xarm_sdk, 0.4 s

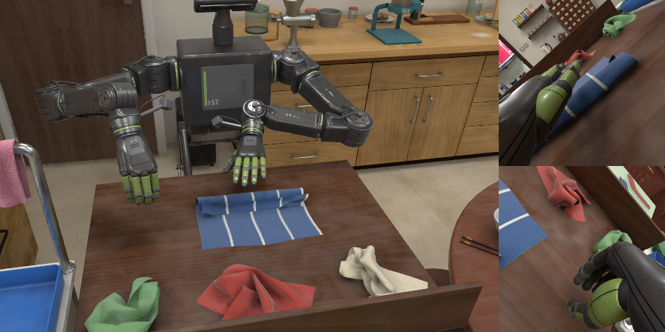R 540 -257 889, 0 0 -100, 96 26 0, 20, tips 15 29 124, 21 64 125, 4 64 125, -13 65 122, -27 67 109. L 431 -17 801, 45 -12 -88, -85 25 -47, 29, tips 55 -104 74, 27 -143 97, 4 -154 102, -18 -145 98, -40 -123 85. Base. Camera 1386 -207 1496, -82 18 -54, 20 98 1
right.set_servo_cartesian([539.7, -256.5, 888.6, 179.8, 0.3, 105.4])
right.set_gripper_position(178)
right.move_thumb(14.6, 29.3, 124.2)
right.move_index(20.9, 64.4, 125.2)
right.move_middle(4.2, 64.4, 125.4)
right.move_ring(-12.7, 64.8, 121.6)
right.move_little(-27.1, 66.7, 109.4)
left.set_servo_cartesian([431.2, -16.8, 801.3, -152.2, 0.5, -105.8])
left.set_gripper_position(260)
left.move_thumb(55.2, -104.2, 73.9)
left.move_index(26.6, -143.5, 96.6)
left.move_middle(4.4, -153.7, 101.6)
left.move_ring(-17.9, -144.7, 97.6)
left.move_little(-40.3, -123.2, 85.2)
base.move(0.0, 0.0, 0.0)

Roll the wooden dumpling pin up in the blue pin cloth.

right.set_servo_cartesian([539.7, -256.4, 888.8, 179.8, 0.2, 105.4])
right.move_thumb(14.8, 29.0, 124.1)
right.move_index(20.9, 64.3, 125.1)
right.move_middle(4.2, 65.0, 125.1)
right.move_ring(-12.8, 64.9, 121.6)
right.move_little(-27.9, 65.8, 109.1)
left.set_servo_cartesian([430.9, -19.0, 782.5, -152.2, 0.5, -105.8])
left.set_gripper_position(261)
left.move_thumb(55.3, -103.9, 74.4)
left.move_index(26.3, -143.4, 97.4)
left.move_middle(4.3, -153.3, 101.7)
left.move_ring(-18.0, -144.4, 98.1)
left.move_little(-40.2, -123.3, 85.1)
base.move(-0.2, -0.3, 0.0)
